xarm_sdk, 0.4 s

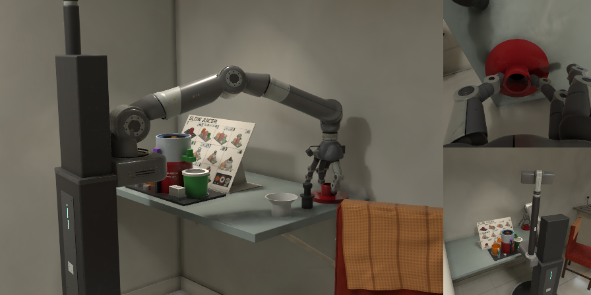R 768 -217 788, 0 0 -100, 19 98 0, 45, tips 0 -36 175, 30 104 172, 0 33 177, -30 105 171. Base. Camera -757 -1759 1317, 55 82 -17, 83 -56 -1
arm.set_servo_cartesian([768.5, -217.4, 788.4, -179.8, 0.0, 168.8])
arm.set_gripper_position(253)
arm.move_thumb(0.0, -35.6, 175.3)
arm.move_index(30.3, 104.3, 171.8)
arm.move_middle(0.0, 32.9, 177.2)
arm.move_ring(-30.3, 105.0, 171.0)
base.move(0.0, 0.0, 0.0)

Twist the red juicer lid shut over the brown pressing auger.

arm.set_servo_cartesian([768.4, -217.2, 847.6, -179.8, 0.1, 168.8])
arm.set_gripper_position(171)
arm.move_thumb(0.0, -7.2, 165.5)
arm.move_index(30.3, 96.1, 175.3)
arm.move_middle(0.0, -8.1, 160.0)
arm.move_ring(-30.3, 95.7, 175.8)
